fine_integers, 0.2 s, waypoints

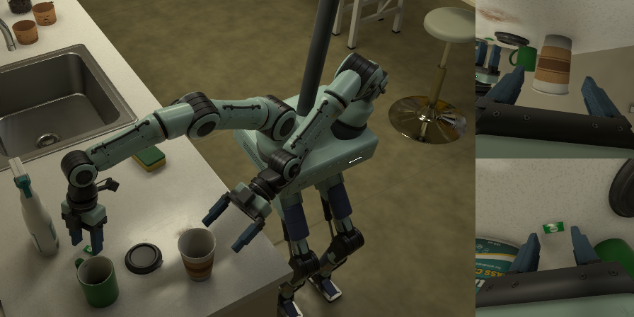R 47 -776 33, 9 -15 -98, 85 52 0, 52. L 223 -499 82, 19 -90 -39, 98 21 0, 94. Camera 935 -874 1088, -62 37 -69, 51 86 -1
4682,-77647,3329,14602,26010,-1320,5170,22276,-49938,8206,13077,16147,-8702,9355

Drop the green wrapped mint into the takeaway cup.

4805,-77834,1829,14610,25995,-1334,5170,22273,-49929,8215,13060,16138,-8711,9355
